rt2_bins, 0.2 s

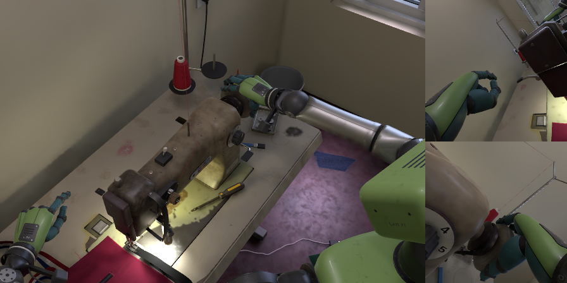R 780 79 957, 50 22 -84, 61 60 52, 96, tips 13 -12 123, 23 106 124, 4 109 125, -12 103 121, -28 101 104. L 450 592 962, 59 -19 -79, -75 23 -62, 0, tips 33 -78 95, 29 -110 121, 6 -40 64, -10 -37 59, -22 -37 54. Camera -173 336 1908, 64 -12 -76, -18 -98 1

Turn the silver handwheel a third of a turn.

0 127 128 128 148 106 127 17 129 128 128 127 128 128 128 128 128 128 128 128 128 128 128 128 128 128 128 128 128 255 128 128 128 128 128 128 128 128 128 128 128 128 128 128 128
